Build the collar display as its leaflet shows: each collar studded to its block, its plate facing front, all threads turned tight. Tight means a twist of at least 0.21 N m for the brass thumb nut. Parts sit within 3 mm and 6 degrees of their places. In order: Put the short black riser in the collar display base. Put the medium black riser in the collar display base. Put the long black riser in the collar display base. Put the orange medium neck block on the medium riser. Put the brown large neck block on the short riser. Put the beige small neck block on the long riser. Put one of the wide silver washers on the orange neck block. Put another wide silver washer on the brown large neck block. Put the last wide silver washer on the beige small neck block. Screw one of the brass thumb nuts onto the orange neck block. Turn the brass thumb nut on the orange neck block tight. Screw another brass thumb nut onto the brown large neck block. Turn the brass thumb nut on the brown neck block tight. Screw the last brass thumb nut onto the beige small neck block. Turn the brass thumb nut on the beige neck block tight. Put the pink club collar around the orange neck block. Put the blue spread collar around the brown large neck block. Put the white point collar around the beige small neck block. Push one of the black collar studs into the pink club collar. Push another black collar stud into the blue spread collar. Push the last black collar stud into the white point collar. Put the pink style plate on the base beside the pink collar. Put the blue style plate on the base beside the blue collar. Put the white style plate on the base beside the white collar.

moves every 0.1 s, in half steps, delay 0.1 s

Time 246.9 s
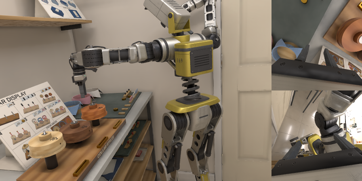C514 R589514594551564443510430429110e625452604 L421572546500600500504500400050e453513482

B500500439
B500500448
B500500460
B500500474
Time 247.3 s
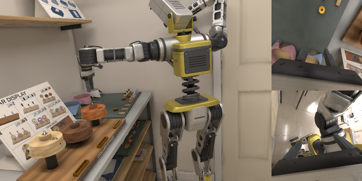C514 R599514589539564434496430429110e636452592 L425572574500600500485500401050e445513505

R498500500 L500502498 B500500488
L500502496
hold
hold
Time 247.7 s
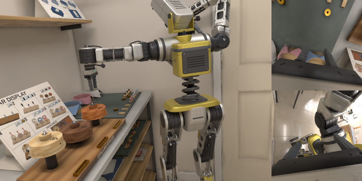C514 R601514587536564433493430429110e639452589 L427572581500600500480500402050e443513511

hold
L493506520500494500500
L487514545500486500500
L480522571500478500500
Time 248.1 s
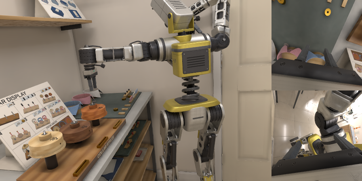C514 R601514587536565433493430429110e638452589 L426573582500600500482500402050e443514512

L473528590500470500500
L470530598500468500500
L470530600500468502500
L470530600500468502500
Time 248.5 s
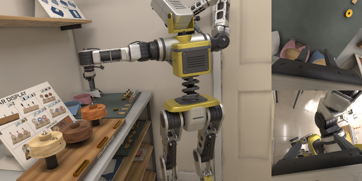C514 R601514587536564433493430429110e638452589 L421578600501600500502500400050e437518531

L472532598500468502500
L472532596500468502500
L475534586502472502500e516518599
L483538555502482502500
